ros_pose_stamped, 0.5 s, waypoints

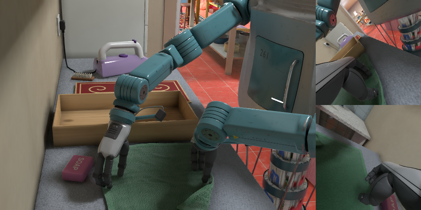R 616 55 872, -1 0 -100, 78 63 0, 39, tips 15 20 124, 21 74 125, 4 75 125. L 397 105 870, -1 0 -100, 22 97 0, 39, tips 15 -20 124, 21 -74 125, 4 -74 126. Base. Camera 832 801 1404, -37 -84 -40, -92 39 4
right_pose: {position: {x: 0.6158, y: 0.0552, z: 0.8716}, orientation: {x: -0.431, y: -0.902, z: 0.001, w: 0.002}}
right_gripper: {position: 0.0394}
right_thumb: {thumb_x: 0.0152, thumb_y: 0.0199, thumb_z: 0.1241}
right_index: {index_x: 0.0210, index_y: 0.0739, index_z: 0.1251}
right_middle: {middle_x: 0.0042, middle_y: 0.0746, middle_z: 0.1251}
left_pose: {position: {x: 0.3969, y: 0.1046, z: 0.8700}, orientation: {x: -0.112, y: -0.994, z: 0.002, w: 0.003}}
left_gripper: {position: 0.0393}
left_thumb: {thumb_x: 0.0149, thumb_y: -0.0198, thumb_z: 0.1241}
left_index: {index_x: 0.0210, index_y: -0.0740, index_z: 0.1254}
left_middle: {middle_x: 0.0043, middle_y: -0.0742, middle_z: 0.1256}
base: {forward: 0.0000, left: 0.0000, turn_left: 0.000}

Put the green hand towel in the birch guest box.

right_pose: {position: {x: 0.6157, y: 0.0553, z: 0.8664}, orientation: {x: -0.431, y: -0.902, z: 0.000, w: 0.002}}
right_gripper: {position: 0.0406}
right_thumb: {thumb_x: 0.0152, thumb_y: 0.0188, thumb_z: 0.1241}
right_index: {index_x: 0.0210, index_y: 0.0733, index_z: 0.1251}
right_middle: {middle_x: 0.0042, middle_y: 0.0747, middle_z: 0.1252}
left_pose: {position: {x: 0.3969, y: 0.1046, z: 0.8658}, orientation: {x: -0.112, y: -0.994, z: -0.002, w: -0.001}}
left_gripper: {position: 0.0409}
left_thumb: {thumb_x: 0.0149, thumb_y: -0.0186, thumb_z: 0.1251}
left_index: {index_x: 0.0210, index_y: -0.0742, index_z: 0.1255}
base: {forward: 0.0000, left: 0.0001, turn_left: 0.000}
